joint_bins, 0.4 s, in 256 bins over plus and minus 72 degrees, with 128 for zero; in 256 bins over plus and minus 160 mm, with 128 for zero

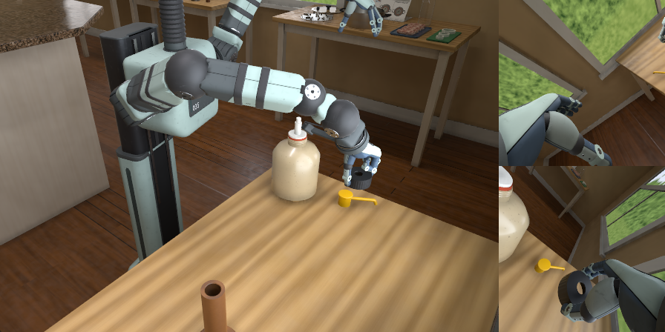R joints 125 25 41 68 21 -45 -80, 622 -154 147, 1 0 -100, 48 88 0, 52, tips 14 11 105, 20 77 107, 5 74 105, -8 36 47. L joints 164 30 45 85 68 -34 -41, 506 245 366, 0 0 -100, -100 0 0, 81, tips 13 10 103, 18 -89 104, 3 -89 105, -11 -90 102. Torso joints 680. Base. Camera 717 -918 641, -36 76 -54, 90 43 0

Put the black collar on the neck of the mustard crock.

138 121 125 129 116 94 107 118 128 128 128 128 128 128 128 128 128 128 128 128 128 128 128 128 128 128 128 255 128 128 128 128 128 128 128 128 128 128 128 128 128 128 128 128
